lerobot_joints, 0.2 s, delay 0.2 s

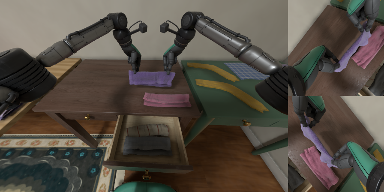R joints 102 23 -72 59 83 -87 18, 645 -94 919, -40 1 -92, 86 36 -37, 0, tips 18 36 126, 19 53 126, 6 45 62, -10 43 56, -22 42 51. L joints 105 20 -78 57 88 -84 17, 647 75 919, -40 -1 -92, -85 38 37, 0, tips 16 -38 125, 16 -56 126, 6 -45 63, -10 -43 56, -22 -42 51. Torso joints 156. Base. Head 3 32. Camera 194 4 1196, 69 4 -72, 5 -100 -1
{"right_j1.pos": 101.8, "right_j2.pos": 22.6, "right_j3.pos": -71.9, "right_j4.pos": 59.4, "right_j5.pos": 83.1, "right_j6.pos": -87.0, "right_j7.pos": 17.6, "right_grip.pos": 0, "right_thumb_x.pos": 17.5, "right_thumb_y.pos": 36.0, "right_thumb_z.pos": 125.7, "right_index_x.pos": 19.3, "right_index_y.pos": 53.0, "right_index_z.pos": 126.3, "right_middle_x.pos": 6.5, "right_middle_y.pos": 45.0, "right_middle_z.pos": 62.4, "right_ring_x.pos": -10.3, "right_ring_y.pos": 42.9, "right_ring_z.pos": 55.7, "right_little_x.pos": -22.0, "right_little_y.pos": 41.7, "right_little_z.pos": 50.7, "left_j1.pos": 104.9, "left_j2.pos": 20.3, "left_j3.pos": -77.8, "left_j4.pos": 56.7, "left_j5.pos": 88.3, "left_j6.pos": -83.9, "left_j7.pos": 16.7, "left_grip.pos": 0, "left_thumb_x.pos": 15.6, "left_thumb_y.pos": -38.1, "left_thumb_z.pos": 125.1, "left_index_x.pos": 16.0, "left_index_y.pos": -56.1, "left_index_z.pos": 126.1, "left_middle_x.pos": 6.5, "left_middle_y.pos": -44.9, "left_middle_z.pos": 63.1, "left_ring_x.pos": -9.9, "left_ring_y.pos": -43.0, "left_ring_z.pos": 55.8, "left_little_x.pos": -21.7, "left_little_y.pos": -41.7, "left_little_z.pos": 51.0, "t1.pos": 156.1, "forward.pos": 0.0, "left.pos": 0.0, "turn_left.pos": 0.0, "pan.pos": 3.0, "tilt.pos": 31.9}

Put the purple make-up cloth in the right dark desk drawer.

{"right_j1.pos": 101.5, "right_j2.pos": 29.7, "right_j3.pos": -73.1, "right_j4.pos": 73.6, "right_j5.pos": 84.9, "right_j6.pos": -87.3, "right_j7.pos": 25.0, "right_grip.pos": 0, "right_thumb_x.pos": 16.4, "right_thumb_y.pos": 51.6, "right_thumb_z.pos": 120.5, "right_index_x.pos": 19.4, "right_index_y.pos": 37.7, "right_index_z.pos": 120.7, "right_middle_x.pos": 6.5, "right_middle_y.pos": 45.0, "right_middle_z.pos": 62.7, "right_ring_x.pos": -10.6, "right_ring_y.pos": 42.6, "right_ring_z.pos": 55.8, "right_little_x.pos": -21.3, "right_little_y.pos": 40.8, "right_little_z.pos": 51.4, "left_j1.pos": 103.9, "left_j2.pos": 28.5, "left_j3.pos": -77.1, "left_j4.pos": 73.2, "left_j5.pos": 88.2, "left_j6.pos": -84.9, "left_j7.pos": 24.9, "left_grip.pos": 0, "left_thumb_x.pos": 16.5, "left_thumb_y.pos": -53.7, "left_thumb_z.pos": 119.7, "left_index_x.pos": 18.5, "left_index_y.pos": -42.5, "left_index_z.pos": 121.4, "left_middle_x.pos": 6.5, "left_middle_y.pos": -44.8, "left_middle_z.pos": 62.9, "left_ring_x.pos": -10.3, "left_ring_y.pos": -42.6, "left_ring_z.pos": 55.8, "left_little_x.pos": -21.3, "left_little_y.pos": -41.5, "left_little_z.pos": 51.2, "t1.pos": 155.0, "forward.pos": -0.1, "left.pos": 0.0, "turn_left.pos": 0.0, "pan.pos": 3.0, "tilt.pos": 31.9}
